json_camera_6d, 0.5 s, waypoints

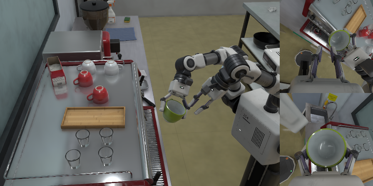R 131 84 1111, -28 93 -24, -92 -33 -22, 85. L 211 54 1053, -52 65 55, -57 -74 35, 26. Camera 2321, 1 -80 -60
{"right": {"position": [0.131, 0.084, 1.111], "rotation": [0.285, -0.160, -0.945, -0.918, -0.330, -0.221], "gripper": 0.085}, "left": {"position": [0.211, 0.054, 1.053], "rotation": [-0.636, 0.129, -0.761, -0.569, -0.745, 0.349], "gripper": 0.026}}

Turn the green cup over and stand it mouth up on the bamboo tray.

{"right": {"position": [-0.008, 0.055, 1.182], "rotation": [-0.180, -0.223, -0.958, -0.873, -0.412, 0.260], "gripper": 0.075}, "left": {"position": [0.210, 0.052, 1.052], "rotation": [-0.641, 0.136, -0.755, -0.565, -0.750, 0.344], "gripper": 0.026}}
